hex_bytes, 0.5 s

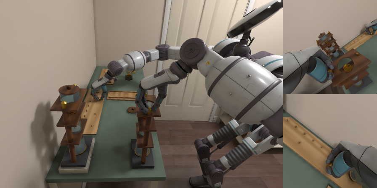R -258 653 1072, 0 100 1, -98 0 -19, 9, tips 21 42 153, 33 69 154, 9 73 154. L 61 357 544, -1 100 -1, 100 1 0, 8, tips 21 -44 153, 34 -72 155, 8 -73 155. Base. Camera 679, 4 49 87, 100 -8 0

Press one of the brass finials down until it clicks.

82D7EA6E2800800800FFF8008008008008008008008008008017FD850800800800FFF7F388A8258107BC8107F97BF812800800800
